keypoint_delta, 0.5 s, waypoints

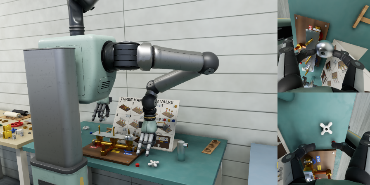R 40 464 1070, -2 100 -5, -39 -5 -92, 40, tips 0 -30 129, 23 102 130, 0 27 130, -23 100 132. L -232 385 1366, -5 98 -21, 32 21 92, 42, tips 0 32 134, 23 -87 141, 0 -28 134, -23 -78 145. Base. Camera 545, -1 17 99, 100 4 0

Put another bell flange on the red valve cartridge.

R519517476499499498503500506t500502500i500501499m500500500r500503497 L515503471499495478496500512t500487496i500500500m500523487r500500500 B500500500
